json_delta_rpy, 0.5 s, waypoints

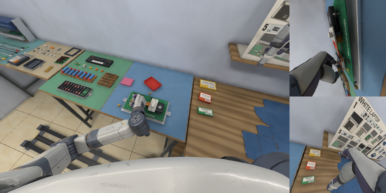R 410 -449 367, 0 0 -100, 62 -79 0, 96, tips 15 -12 123, 21 106 124, 4 106 125, -13 107 122, -28 104 102. L 471 39 55, 62 60 -50, -70 72 0, 0, tips 15 -38 123, 16 -61 124, 7 -45 62, -10 -43 56, -22 -42 51. Base. Head -5 54. Camera 122 -5 575, 59 -5 -81, -9 -100 0

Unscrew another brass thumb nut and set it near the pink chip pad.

{"right": {"position": {"x": 0.4, "y": -1.1, "z": -0.6}, "rotation": {"roll": 0.1, "pitch": 0.0, "yaw": 0.0}}, "left": {"position": {"x": 0.3, "y": -2.0, "z": 0.2}, "rotation": {"roll": 0.0, "pitch": 0.0, "yaw": -0.1}, "grip": 0.08, "thumb": {"thumb_x": 0.0, "thumb_y": 5.8, "thumb_z": -0.2}, "index": {"index_x": -0.4, "index_y": -5.9, "index_z": 0.4}, "middle": {"middle_x": 0.0, "middle_y": 0.0, "middle_z": -0.1}, "ring": {"ring_x": -0.2, "ring_y": -0.3, "ring_z": -0.3}, "little": {"little_x": 0.4, "little_y": 0.0, "little_z": 0.1}}, "base": {"forward": 0.1, "left": 0.1, "turn_left": 0.0}}
